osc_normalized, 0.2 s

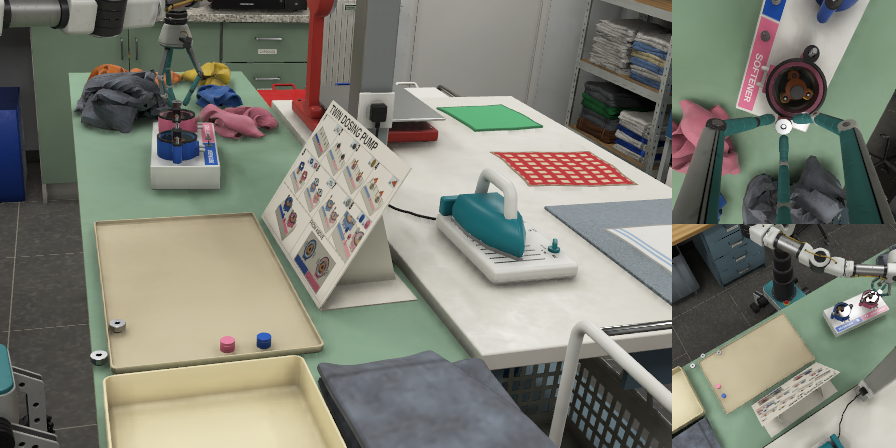R 624 194 127, 0 0 -100, -91 40 0, 32, tips 0 -23 199, 19 11 199, -20 11 200. Base. Camera 61 -1924 752, 41 82 -40, 91 -42 7

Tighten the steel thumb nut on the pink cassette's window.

[0.000, 0.000, 0.000, 0.001, 0.000, 0.612, 0.63, 0.000, 0.000, 0.000, 0.000, 0.000, 0.000, 0.000, 0.000, 0.000, 0.000, 0.000, 0.000]
